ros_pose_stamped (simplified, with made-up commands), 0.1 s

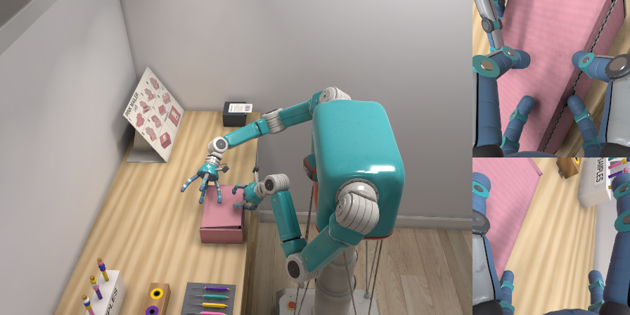R 539 -51 972, 24 89 -39, 96 -15 24, 126, tips 0 -73 123, 73 0 123, 0 73 123, -73 0 123. L 389 -47 955, 63 -33 -70, -48 -88 -2, 56, tips 0 35 123, 35 0 123, 0 -35 123, -34 0 123. Base. Camera 268 1186 2196, 8 -76 -64, -100 -6 -5
right_pose: {position: {x: 0.5386, y: -0.0514, z: 0.9721}, orientation: {x: -0.589, y: -0.591, z: -0.479, w: 0.272}}
right_gripper: {position: 0.1261}
right_thumb: {thumb_x: 0.0000, thumb_y: -0.0729, thumb_z: 0.1233}
right_index: {index_x: 0.0726, index_y: 0.0000, index_z: 0.1231}
right_middle: {middle_x: 0.0000, middle_y: 0.0728, middle_z: 0.1229}
right_ring: {ring_x: -0.0731, ring_y: 0.0000, ring_z: 0.1227}
left_pose: {position: {x: 0.3887, y: -0.0466, z: 0.9550}, orientation: {x: 0.891, y: -0.232, z: 0.379, w: 0.088}}
left_gripper: {position: 0.0561}
left_thumb: {thumb_x: 0.0000, thumb_y: 0.0346, thumb_z: 0.1233}
left_index: {index_x: 0.0347, index_y: 0.0000, index_z: 0.1231}
left_middle: {middle_x: 0.0000, middle_y: -0.0349, middle_z: 0.1232}
left_ring: {ring_x: -0.0343, ring_y: 0.0000, ring_z: 0.1234}
base: {forward: 0.0000, left: 0.0000, turn_left: 0.000}

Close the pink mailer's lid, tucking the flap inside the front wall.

right_pose: {position: {x: 0.5370, y: -0.0513, z: 0.9718}, orientation: {x: -0.589, y: -0.591, z: -0.479, w: 0.272}}
right_thumb: {thumb_x: 0.0000, thumb_y: -0.0730, thumb_z: 0.1227}
right_index: {index_x: 0.0730, index_y: 0.0000, index_z: 0.1228}
right_ring: {ring_x: -0.0732, ring_y: 0.0000, ring_z: 0.1227}
left_pose: {position: {x: 0.3944, y: -0.0469, z: 0.9557}, orientation: {x: 0.891, y: -0.232, z: 0.380, w: 0.088}}
left_thumb: {thumb_x: 0.0000, thumb_y: 0.0347, thumb_z: 0.1232}
left_index: {index_x: 0.0351, index_y: 0.0000, index_z: 0.1230}
left_middle: {middle_x: 0.0000, middle_y: -0.0345, middle_z: 0.1228}
left_ring: {ring_x: -0.0344, ring_y: 0.0000, ring_z: 0.1233}
base: {forward: 0.0002, left: 0.0000, turn_left: 0.000}
